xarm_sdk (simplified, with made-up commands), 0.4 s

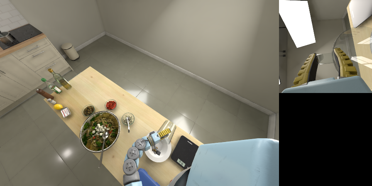R 75 -240 205, -75 -65 -9, -6 20 -98, 49. Base. Camera 240 -64 968, 15 -49 -86, -96 -29 0
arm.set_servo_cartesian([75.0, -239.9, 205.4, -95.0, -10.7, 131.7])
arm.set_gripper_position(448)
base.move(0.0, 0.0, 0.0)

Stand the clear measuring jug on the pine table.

arm.set_servo_cartesian([60.0, -280.2, 212.8, -110.7, -18.6, 135.7])
arm.set_gripper_position(359)
base.move(0.1, 0.1, 0.0)
